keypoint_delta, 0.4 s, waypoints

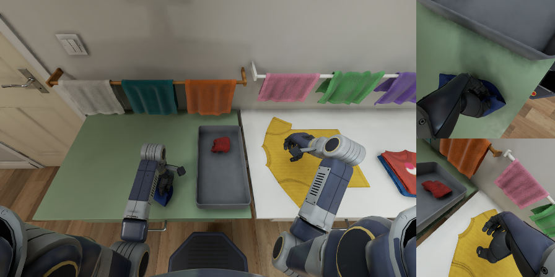R 324 587 338, 0 100 0, -9 0 100, 37, tips 15 21 124, 21 73 125, 4 73 125, -13 73 122, -28 76 109. L -191 724 226, -27 73 -63, -28 -68 -67, 3, tips 15 -40 123, 21 -58 125, 4 -58 125, -13 -57 121, -28 -59 109. Base. Head 0 55. Camera 1559, 0 82 57, 100 0 0

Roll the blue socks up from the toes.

R500500500500500496499500505t500500500i500499500m500500500r500500500l500499500 L493484484512531527526538559t500510501i500494501m500494501r500492500l500493500 B500500500
